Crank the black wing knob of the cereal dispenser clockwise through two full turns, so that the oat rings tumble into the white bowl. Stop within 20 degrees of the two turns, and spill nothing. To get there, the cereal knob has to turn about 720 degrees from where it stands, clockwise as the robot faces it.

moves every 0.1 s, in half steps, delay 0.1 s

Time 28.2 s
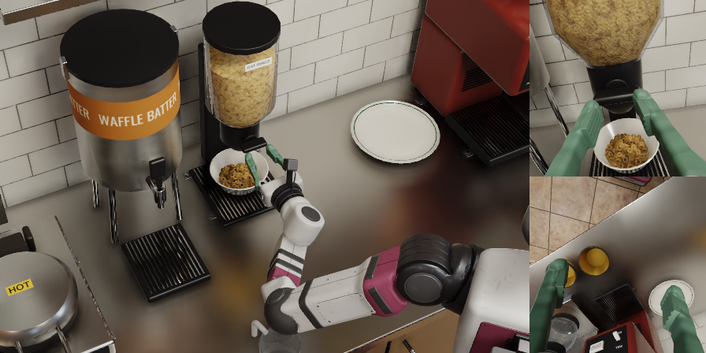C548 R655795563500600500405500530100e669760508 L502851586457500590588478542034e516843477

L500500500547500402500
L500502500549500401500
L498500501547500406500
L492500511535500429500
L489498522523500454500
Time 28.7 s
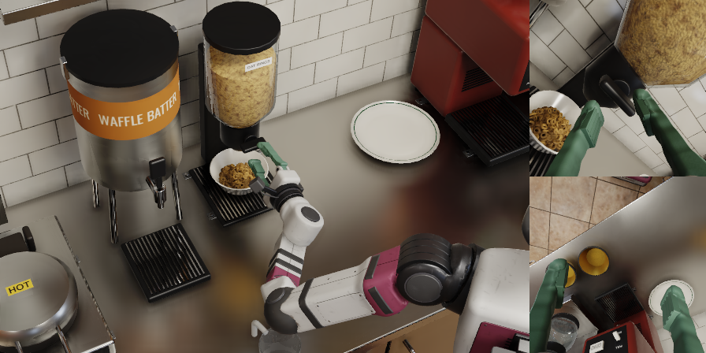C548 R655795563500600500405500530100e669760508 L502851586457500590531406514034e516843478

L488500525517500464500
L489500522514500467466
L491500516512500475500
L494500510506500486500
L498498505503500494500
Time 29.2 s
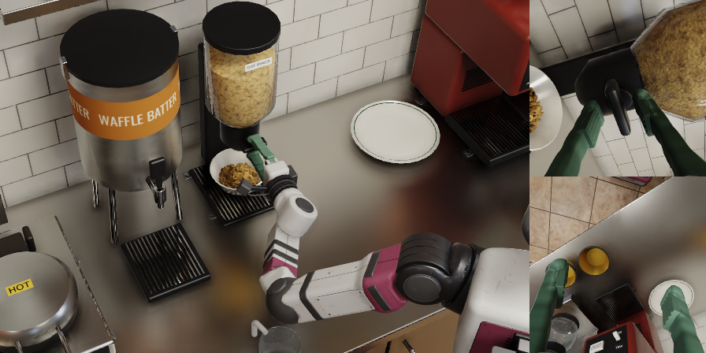C548 R655795563500600500405500530100e669760508 L499851592457500590500400500033e517843483

hold
hold
hold
hold
hold
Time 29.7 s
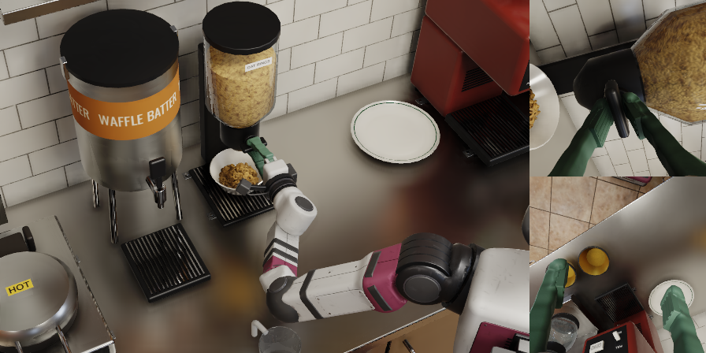C548 R655795563500600500405500530100e669760508 L499851593457500590499400499011e517843484

L499500498484500534500
L499500498467500565500
L499500498459500584500
L499500498455500594500
L499500498455500597500
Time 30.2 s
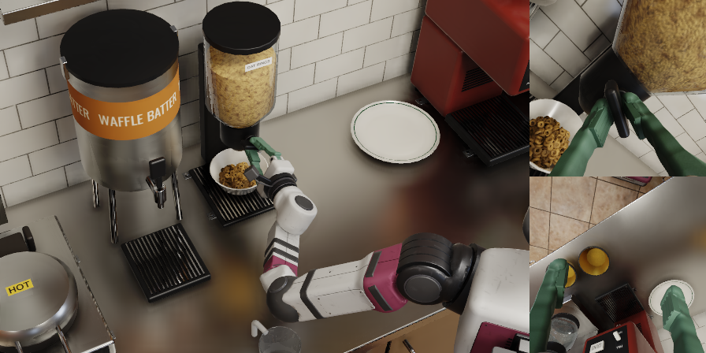C548 R655795563500600500405500530100e669760508 L499851593457501590547415523011e517843484

L499500498453500598500
L499500498453500598500
L499502498453500598500
L499502498453500598500
L499502498453500598500
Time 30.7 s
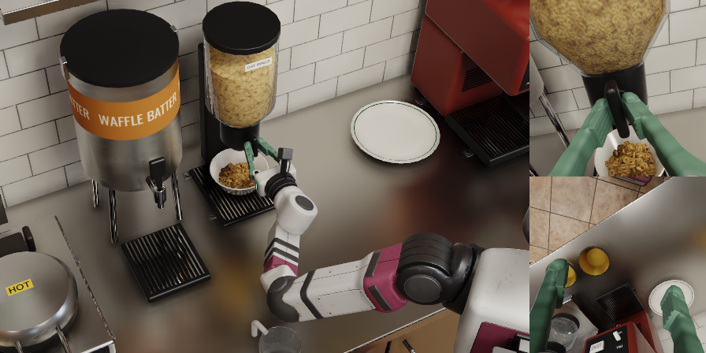C548 R655795563500600500405500530100e669760508 L499850593457501590590502543011e517843484

L499502498453500598500
L499502498453500598500
L499502498453502598500
L499500498454502595500
L499500498457502589500
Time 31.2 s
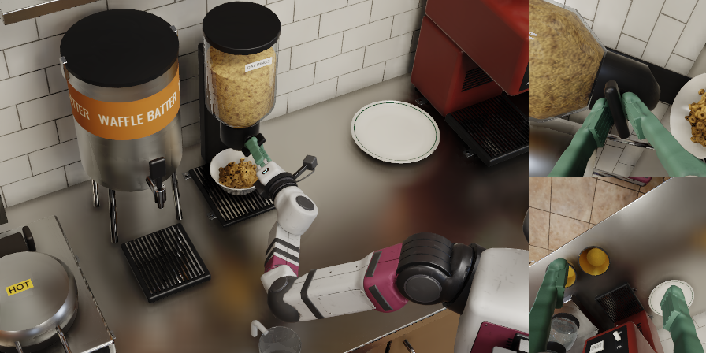C548 R655795563500600500405500530100e669760508 L499851593457500590544587521011e517843484

L499500498463500574523
L498500496480500543500
L498500496494500514500
hold
hold
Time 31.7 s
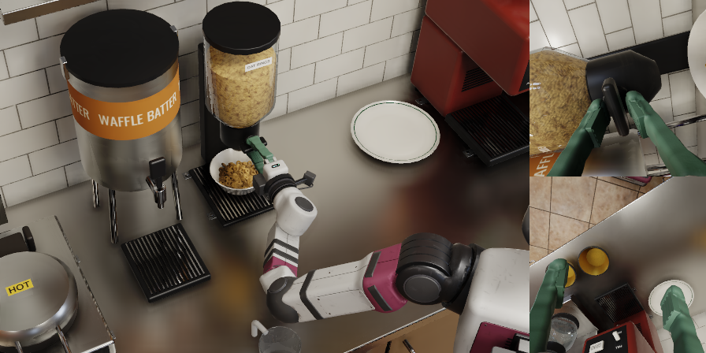C548 R655795563500600500405500530100e669760508 L498851592456500590501600500024e517843483

hold
L503500501
hold
hold
hold
L510498481500500500540
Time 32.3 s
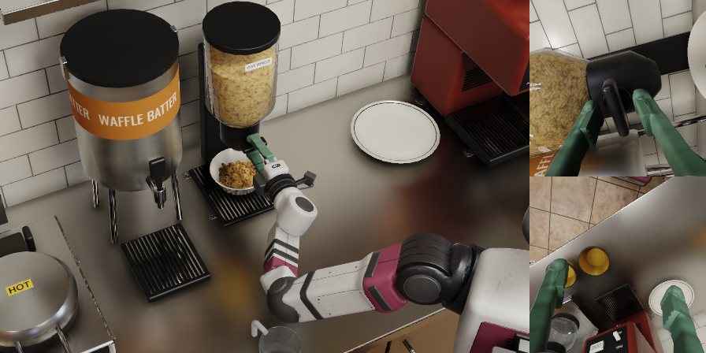C548 R655795563500600500405500530100e669760508 L499851592457500590501600500034e517843483

L521498459500500500540
L530498445500500500540
L533498439500500500540
L532498437501500502540
L532498442501500502540
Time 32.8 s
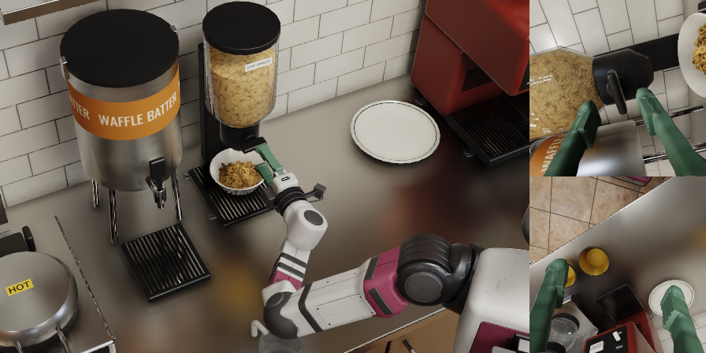C548 R655795563500600500405500530100e669760508 L504851581457501590501600500045e516843473

L525500454500500500540
L517500468500500500537
L509500484
hold
hold
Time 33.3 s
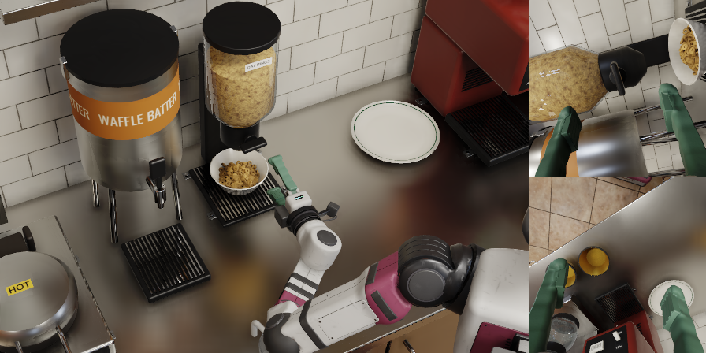C548 R655795563500600500405500530100e669760508 L510851570457500590501600500090e516844464

hold
hold
hold
hold
hold
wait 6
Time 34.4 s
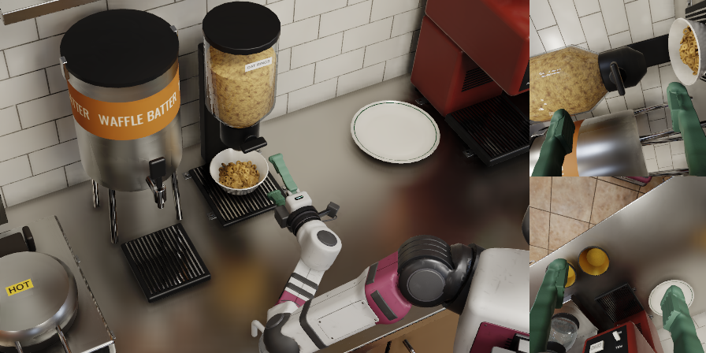C548 R655795563500600500405500530100e669760508 L510851570457500590501600500100e516844464

hold
hold
hold
hold
hold
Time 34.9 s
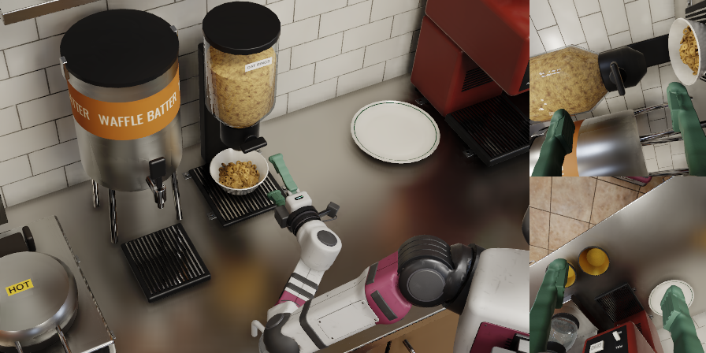C548 R655795563500600500405500530100e669760508 L510851570457500590501600500100e516844464

done
